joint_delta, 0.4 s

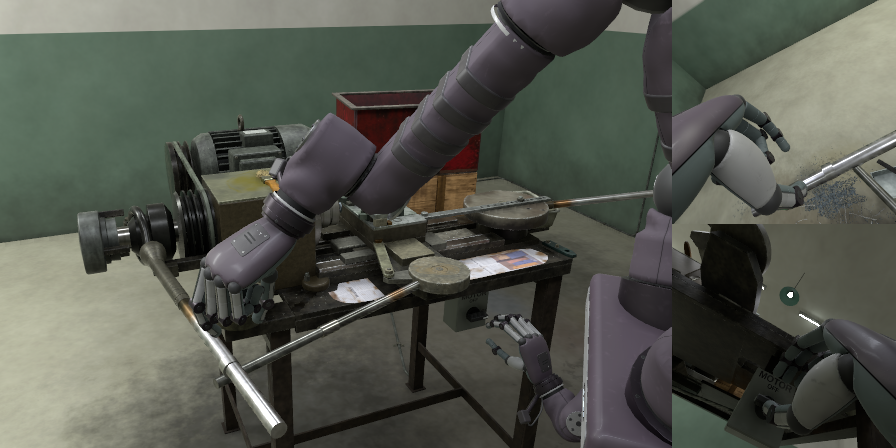R joints 110 115 25 95 -111 -104 -52, 355 -403 691, 83 -55 -1, 2 1 100, 31, tips 15 19 140, 21 65 140, 4 65 141, -12 66 136, -27 68 121. L joints -34 21 -34 124 -79 33 125, 608 265 1045, 14 -10 -98, -59 -81 0, 25, tips 15 -13 139, 15 -71 141, 7 -35 79, -9 -32 70, -22 -32 63. Torso joints 574. Camera 248 808 1439, 35 -86 -38, -92 -38 0

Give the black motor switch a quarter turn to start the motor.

done
